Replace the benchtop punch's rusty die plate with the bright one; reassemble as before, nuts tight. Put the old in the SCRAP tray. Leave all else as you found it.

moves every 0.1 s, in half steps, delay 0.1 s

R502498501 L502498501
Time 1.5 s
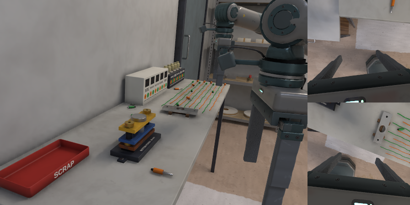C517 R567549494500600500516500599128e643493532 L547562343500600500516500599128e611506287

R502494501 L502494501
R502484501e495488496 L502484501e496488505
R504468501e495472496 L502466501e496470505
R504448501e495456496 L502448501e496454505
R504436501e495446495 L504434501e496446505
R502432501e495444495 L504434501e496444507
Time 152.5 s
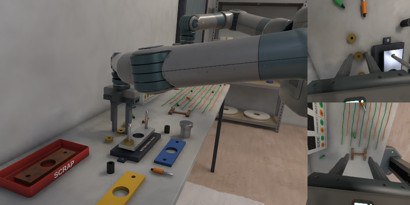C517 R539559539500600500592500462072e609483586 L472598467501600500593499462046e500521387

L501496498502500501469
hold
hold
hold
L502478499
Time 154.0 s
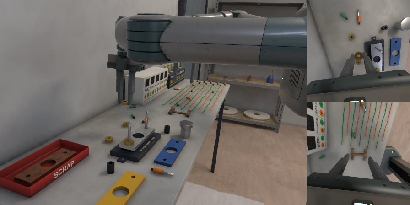C517 R539559540500600500592500462072e609483586 L477566465500600500593500462031e497504382

L602502453
L580518464
L554530477
L528526487
hold
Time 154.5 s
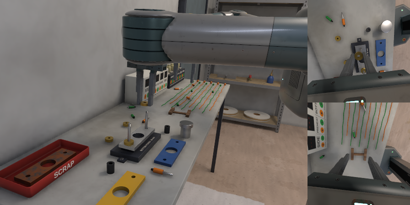C517 R539559539500600500592500462072e609483586 L495566457500600500593500462031e496504372

hold
hold
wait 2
L501506498
L500514500
L500520500
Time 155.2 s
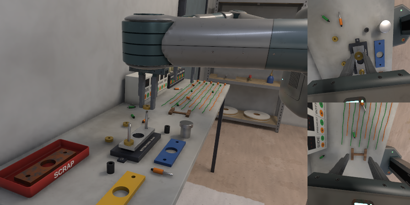C517 R539559539500600500592500462072e609483586 L496568456500600499593499462031e496505372

L502522499
L502530499
L503542497
L501550496
L501554498
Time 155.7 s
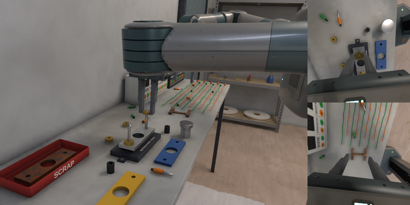C517 R539559539500600500592500462072e609483586 L496574456500600499593499462031e496509372

L501554498
L502552499
L502542499501500502500
L502532499
L501518498
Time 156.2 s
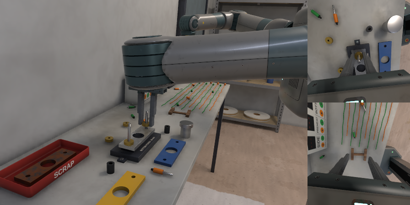C517 R539559539500600500592500462072e609483586 L496586456500600499593499462031e497516372

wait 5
L501500496
hold
hold
L501500496500500500515
hold
